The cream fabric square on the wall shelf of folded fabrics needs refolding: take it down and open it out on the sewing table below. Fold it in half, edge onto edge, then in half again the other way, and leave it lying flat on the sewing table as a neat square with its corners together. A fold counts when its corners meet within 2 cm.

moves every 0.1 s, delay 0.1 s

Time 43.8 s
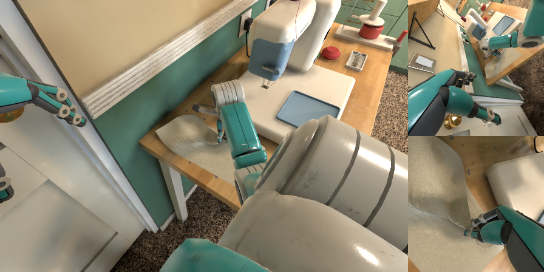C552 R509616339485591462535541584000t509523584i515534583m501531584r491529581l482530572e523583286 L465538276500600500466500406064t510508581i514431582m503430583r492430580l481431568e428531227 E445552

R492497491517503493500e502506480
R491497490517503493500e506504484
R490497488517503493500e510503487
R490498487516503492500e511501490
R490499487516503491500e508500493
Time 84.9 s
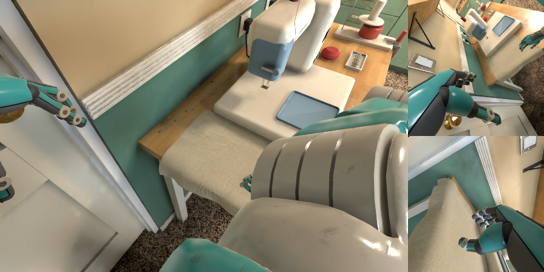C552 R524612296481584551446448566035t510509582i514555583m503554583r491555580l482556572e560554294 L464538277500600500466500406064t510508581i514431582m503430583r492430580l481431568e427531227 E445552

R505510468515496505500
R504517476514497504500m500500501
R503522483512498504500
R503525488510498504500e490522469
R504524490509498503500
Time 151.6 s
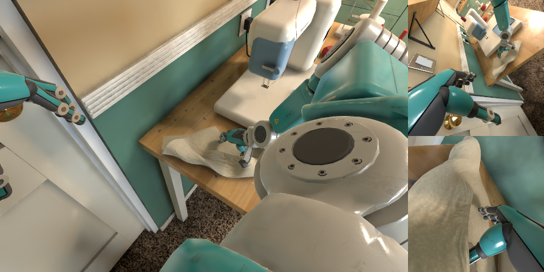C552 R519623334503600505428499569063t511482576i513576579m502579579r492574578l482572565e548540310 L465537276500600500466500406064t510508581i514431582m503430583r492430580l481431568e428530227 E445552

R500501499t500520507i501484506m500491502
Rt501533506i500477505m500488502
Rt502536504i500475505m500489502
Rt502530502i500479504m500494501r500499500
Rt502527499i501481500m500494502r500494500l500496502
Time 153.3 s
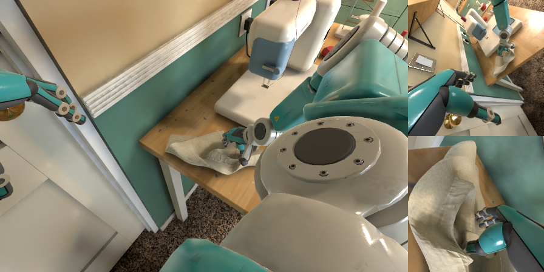C552 R519622334503600504428500569042t508505583i514554582m503559583r492552580l482554572e549539310 L465537277500600500466500406064t510508581i514431582m503430583r492430580l481431568e428531228 E445552

Rt501484495i500520495m500515496r500519496l501513494
Rt501488495i500514494m500508497l500508495
Rt501493496i500505497m500503499l500505497
R500500498t500499499i501500500
Rt500502501i500498501r500501500
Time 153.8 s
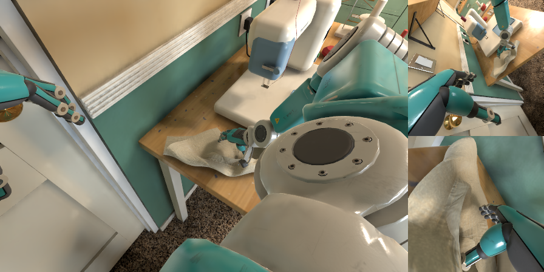C552 R519622334503600505428499569063t510484577i514578577m502577579r492576577l482573564e549539309 L465537276500600500466500406064t510508581i514431582m503430583r492430580l481431568e428530227 E445552

R500501499
hold
R500498499
R500493499
R500488499
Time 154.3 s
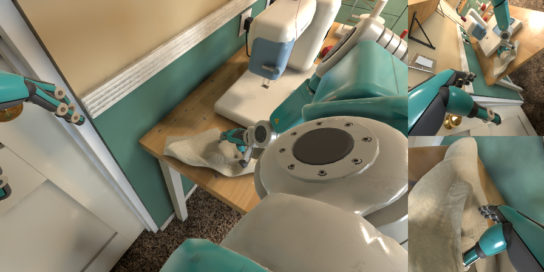C552 R519623334503600505428499569063t510485578i514576578m502577579r492577577l482575563e549539310 L464537276500600500466500406064t510508581i514431582m503430583r492430580l481431568e428530227 E445552

R500483499
R500477499
R500472498500501500500
R497470497500505500500
R494471495500510500500
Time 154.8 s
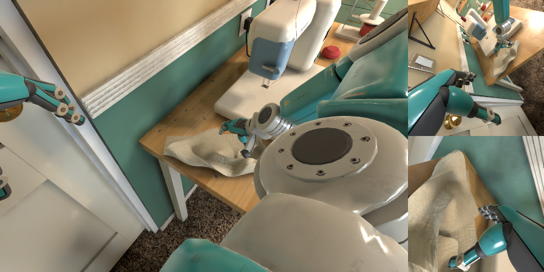C552 R518611334502600505429498571063t510486578i514576578m502577579r492577577l482575563e555533305 L464537276500600500466500406064t510508581i514431582m503430583r492430580l481431568e427531227 E445552

R495481496500508500500
hold
R501499499500501500500
R501500498
hold
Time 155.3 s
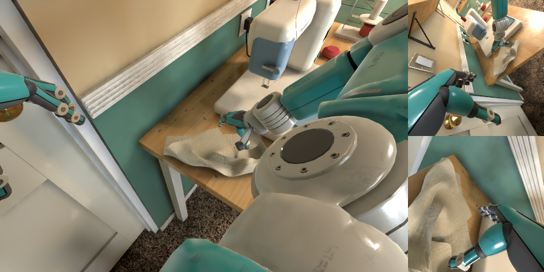C552 R517605333503600504436499577063t510486578i514576578m502577579r492577577l482575563e556528304 L464537276500600500466500406064t510508581i514431582m503430583r492430580l481431568e428531227 E445552

hold
Ri500499501m500496501r500499500
Rt500502502i499497502m500482500r500488502l500498502
Rt500505503i497495503m500463489r500463495l501478507
Rt500506503i497494503m501460476r501454477l504456496
Rt500505502m502473474r502466467l504457477
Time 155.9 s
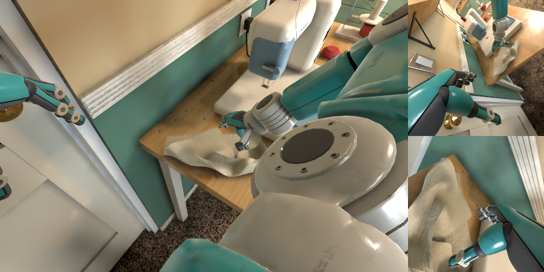C552 R517605333503600504436499577063t510486579i513575579m502564580r492568578l482573565e556528304 L464537276500600500466500406064t510508581i514431582m503430583r492430580l481431568e427531227 E445552

Rr501487476l503475472
Rr501498488l501495480
Rm500499496l500500492
R501499498500501500500t500504501i499496501m500500497r500500497
R504499496497506500500t500514501i499488501l500500499
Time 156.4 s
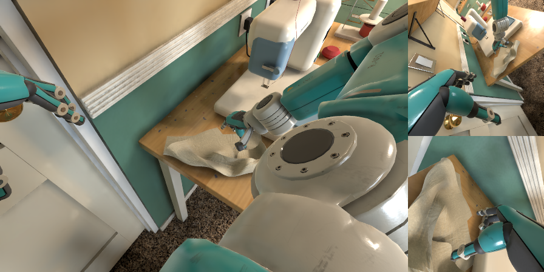C552 R517605333503600504436499577047t510492581i511569582m504529552r494527545l486526541e556528304 L464537276500600500466500406064t510508581i514431582m503430583r492430580l481431568e427531227 E445552

R507499493493511500500i500487501m500500499
R509499492491514499500t500506500i500495500
R509499491490515499500t500505500i500495500m500500498r500500499l501500499
R509499491490515500500t500501500i500497500m500500499r501500500
R509499491490515500500t500502500r500500501
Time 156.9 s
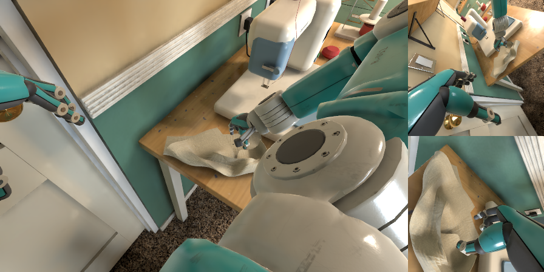C552 R520605330504600491452509587028t510505582i510557583m504529549r493527543l486526540e556525303 L464537276500600500466500406064t510508581i514431582m503430583r492430580l481431568e427531227 E445552

R509499491491515499500t500499500m500500501r500500501
R509499491491515499500t500506499i500493499m500500499r500500499
R509499491491515499500t500501500i500498500m500500501r500500499
R509499491491515500500i500502500
R510499491490515500500t500498500m500500501
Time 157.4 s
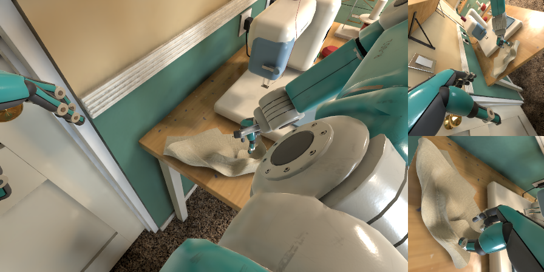C552 R524604325499596474477526594020t510509582i510550583m504529548r494527543l486526539e556522303 L464537276500600500466500406064t510508581i514431582m503430583r492430580l481431568e427531227 E445552

R510499491490515499500
R509499491490515499500
R509499491491515499500
R509500491491515500500
R510500490491515500500
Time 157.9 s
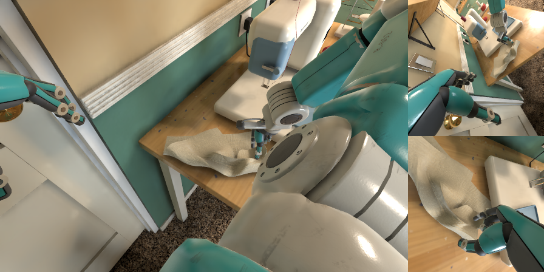C552 R529604321491590458503542591024t510507582i510554583m504529549r494526543l486526539e555519303 L464537276500600500466500406064t510508581i514431582m503430583r492430580l481431568e427531227 E445552

R510499490490515499500
R509499491490515499500
R509499491491515500500
R509500491492514500500
R506500493494509500500
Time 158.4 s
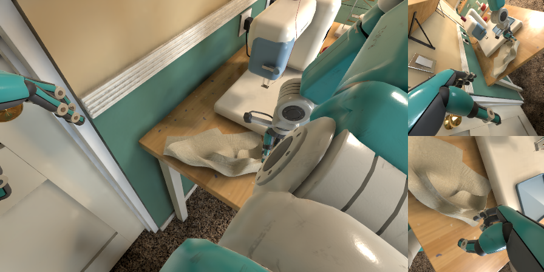C552 R533604317478582447527557577024t510507582i510554583m504529549r494526543l486526539e553517304 L464537276500600500466500406064t510508581i514431582m503430583r492430580l481431568e427531227 E445552

hold
R500499498
hold
R500500498
R501508499500501499500
R501517500500502499500
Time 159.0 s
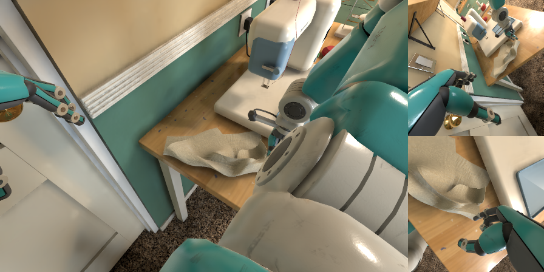C552 R535604315474579445533561572024t510507582i510554583m504529549r494526543l486526539e553516304 L464537276500600500466500406064t510508581i514431582m503430583r492430580l481431568e427531227 E445552

R501521501500502500500
R501520501500502500500
R500516499
R500513498
R500511498
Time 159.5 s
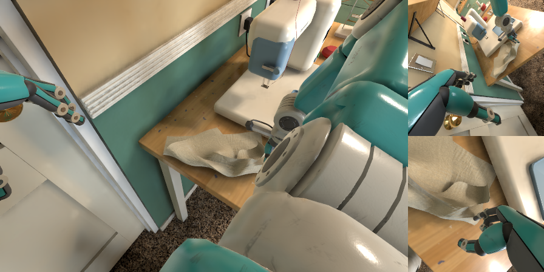C552 R535613316473579445536561570024t510507582i510554583m504529549r494526543l486526539e552525307 L464537276500600500466500406064t510508581i514431582m503430583r492430580l481431568e427531227 E445552

R501511497
R502508496
R503505495
R506502491
R509501487
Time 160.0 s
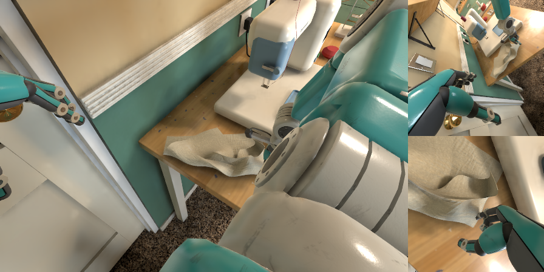C552 R536618315473579445536561571024t510507582i510554583m504529549r494526543l486526539e551529308 L464537276500600500466500406064t510508581i514431582m503430583r492430580l481431568e427531227 E445552

R511500486
R511500486
R505500484i500502500
R499500482i500503500
R494500481
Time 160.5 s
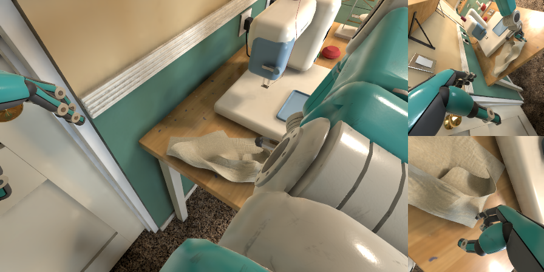C552 R540619309473579445536561571024t510507582i510553583m504529549r494526543l486526539e552528307 L464537276500600500466500406064t510508581i514431582m503430583r492430580l481431568e427531227 E445552

R492500481i499503500
R492500481
R492500481
R492500481
R491500481
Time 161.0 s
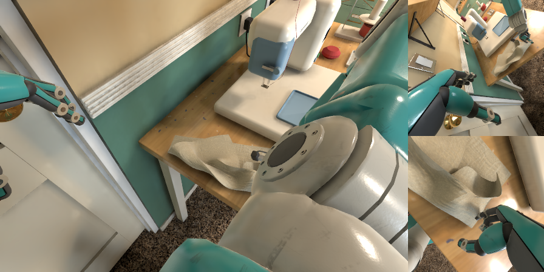C552 R537619301473579446536561571024t510507582i509554583m504529549r494526543l486526539e555529305 L464537276500600500466500406064t510508581i514431582m503430583r492430580l481431568e427531227 E445552

R492500480
R493500481
R495500488i501502500
R498501494
hold
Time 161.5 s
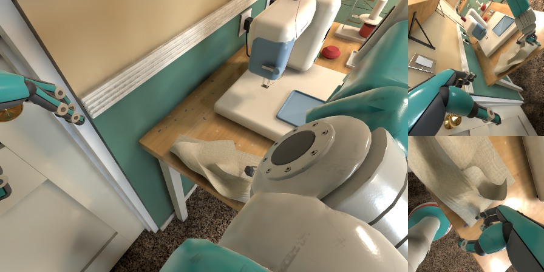C552 R533618293473579445536561571025t510507582i509555583m504529549r494526543l486526539e555531306 L464537276500600500466500406064t510508581i514431582m503430583r492430580l481431568e427531227 E445552

hold
hold
R500499499t500501500i500501500
R500493499t500503500i500497500
R501486499t500509499i500491499m500500498r500500499l500500499
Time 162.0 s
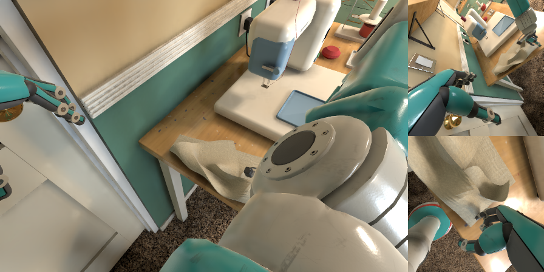C552 R532619292473579445536561571024t510507582i510554583m504529549r494526543l486526539e555531306 L464537277500600500466500406064t510508581i514431582m503430583r492430580l481431568e427531227 E445552

R503480501t500504500i500495500m500499500r500500501l500500501
R503477504t500505500i500495500m500499500r499500500l500500501
R503476506t500499500i500501500m500500501r500500501
R503477509i500501500
R501482515500494500500
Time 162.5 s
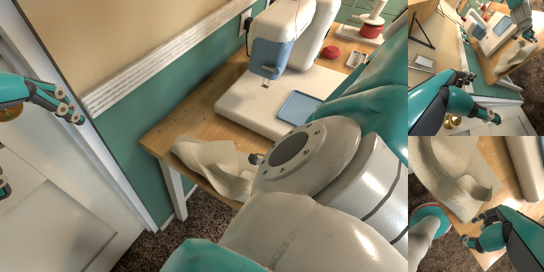C552 R533610294473579445536561571014t510514582i510548583m504528549r493526543l486526539e557521302 L464537276500600500466500406064t510508581i514431582m503430583r492430580l481431568e427531227 E445552

R498487521499487500500
R495490526499483501500
R494493528499482501500
R492498528500482501500
R489503527500482500500e485507512
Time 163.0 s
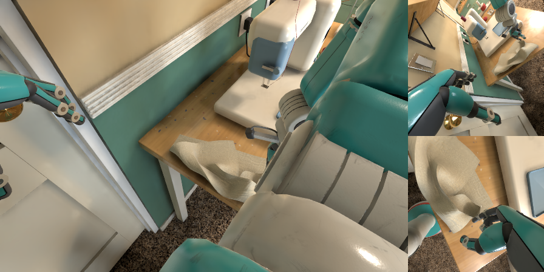C552 R533602306485578439519562576017t510512582i510549583m504529549r494526544l486526540e546512306 L464537277500600500466500406064t510508581i514431582m503430583r492430580l481431568e427531227 E445552

R487507525500482500500
R486509523500482501500
R486510523500482501500
R487509522500483500500
R492505513500490500500
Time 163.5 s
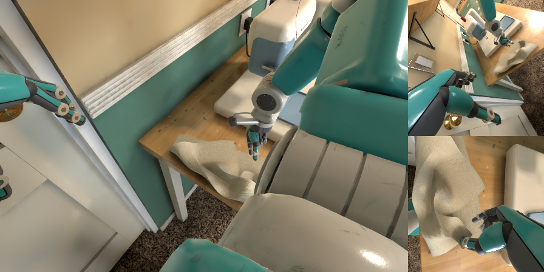C552 R526605321505578438494562578017t510512582i510549583m504529549r494526544l486526540e545520310 L465537276500600500466500406064t510508581i514431582m503430583r492430580l481431568e427530227 E445552

hold
R500500499
hold
hold
R498505495500492500500t500504500i500496500
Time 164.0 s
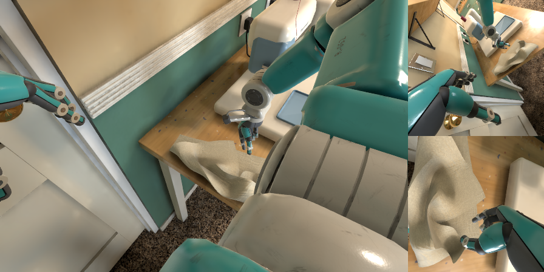C552 R524607324510578438487563577017t510512582i510549583m504529549r494526544l486526540e546524311 L464537276500600500466500406064t510508581i514431582m503430583r492430580l481431568e428531227 E445552

R495511491500484500500t500505500i500495500m500500499r500500499l500500499
R494514489500482500500t500503500i500497500m500500499l500500499
R495514489501483500500t500504499i500496499
R497512490501488500500t500499500i499500500m500500501l500500501
R500510490500493500500t500504499i500495499m500500501l500500501
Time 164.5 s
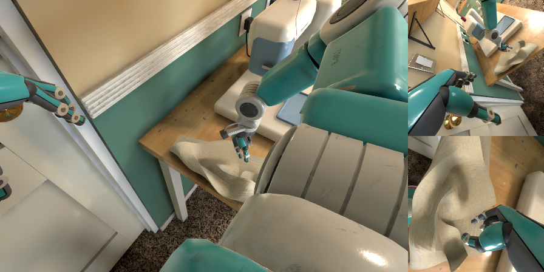C552 R522613321525578443469562572010t510517582i510545582m504529548r494526543l486526539e547531311 L465537276500600500466500406064t510508581i514431582m503430583r492430580l481431568e428531227 E445552

R502509491t500507499i501492499m500500498r500500498l500500498
R503508491500499500500i501492498l501500498
R503507491t500496501i500505501m500500501r500500501l500500501
R502506492m500500502r500500501l500500501
R501504495r500500501l500500501
